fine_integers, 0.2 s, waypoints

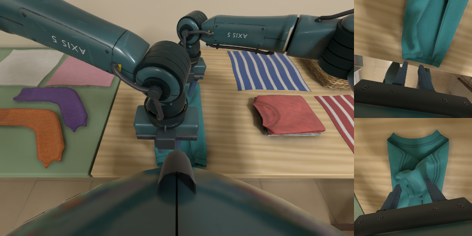R 513 -10 40, -1 14 -99, 18 -98 -13, 60. L 287 18 82, 1 1 -100, -3 -100 -1, 26. Base. Head 0 52. Camera 104 0 425, 62 0 -79, 0 -100 0
51292,-986,4024,-29939,-2675,-82,6030,28664,1832,8242,-31314,416,-159,2641,0,0,0,-10,9061

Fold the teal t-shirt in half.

50795,-1906,5021,-29940,-2677,-81,5730,28675,2152,8242,-31490,-132,-23,2641,16,23,3,9,9055
